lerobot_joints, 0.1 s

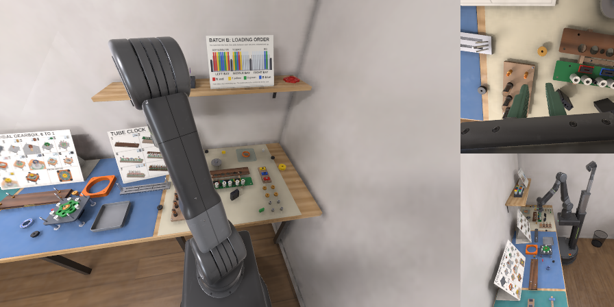R joints -26 30 101 1 49 12, 458 121 152, 0 1 -100, 23 -97 -1, 26. Torso joints 495. Base. Head -9 41. Camera -85 -11 723, 74 -11 -66, -15 -99 0
{"j1.pos": -25.6, "j2.pos": 30.1, "j3.pos": 101.0, "j4.pos": 0.5, "j5.pos": 48.9, "j6.pos": 12.3, "grip.pos": 24, "t1.pos": 495.3, "forward.pos": 0.0, "left.pos": 0.0, "turn_left.pos": 0.0, "pan.pos": -8.5, "tilt.pos": 41.4}

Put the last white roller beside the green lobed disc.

{"j1.pos": -19.6, "j2.pos": 29.9, "j3.pos": 101.4, "j4.pos": -0.1, "j5.pos": 49.0, "j6.pos": 11.1, "grip.pos": 24, "t1.pos": 495.3, "forward.pos": 0.0, "left.pos": 0.0, "turn_left.pos": 0.0, "pan.pos": -8.5, "tilt.pos": 41.4}
